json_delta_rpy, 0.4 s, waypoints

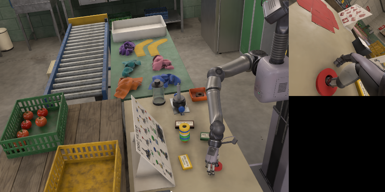R 436 286 13, -8 6 -99, 63 78 0, 44, tips 13 11 104, 20 67 106, 5 67 105, -8 34 55. Base. Camera 750 1170 1093, -2 -83 -56, -99 10 -10

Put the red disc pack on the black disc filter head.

{"arm": {"position": {"x": -5.1, "y": -7.3, "z": 20.9}, "rotation": {"roll": -0.3, "pitch": 0.4, "yaw": 0.1}, "grip": 0.95, "thumb": {"thumb_x": 0.0, "thumb_y": -13.8, "thumb_z": 0.0}, "index": {"index_x": 0.0, "index_y": 14.8, "index_z": 0.0}, "middle": {"middle_x": 0.1, "middle_y": 21.1, "middle_z": -0.3}, "ring": {"ring_x": 0.0, "ring_y": 0.0, "ring_z": -0.2}}, "base": {"forward": 0.1, "left": -0.1, "turn_left": 0.0}}
